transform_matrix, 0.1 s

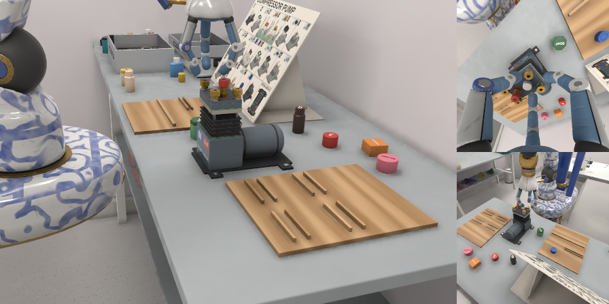R 405 55 188, 1 0 -100, 91 41 1, 43, tips 0 -30 146, 25 15 147, -26 15 146. Base. Camera 167 -825 406, 28 87 -40, 96 -29 3
matrix: -0.406 0.914 0.006 0.405 0.914 0.406 -0.002 0.055 -0.004 0.005 -1.000 0.188; gripper: 0.043; thumb: 0.000 -0.030 0.146; index: 0.025 0.015 0.147; middle: -0.026 0.015 0.146
base: 0.000 0.000 0.000

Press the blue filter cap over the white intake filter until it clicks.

matrix: -0.565 0.825 0.006 0.395 0.825 0.565 0.000 0.103 -0.004 0.005 -1.000 0.182; thumb: 0.000 -0.029 0.146; index: 0.025 0.015 0.146
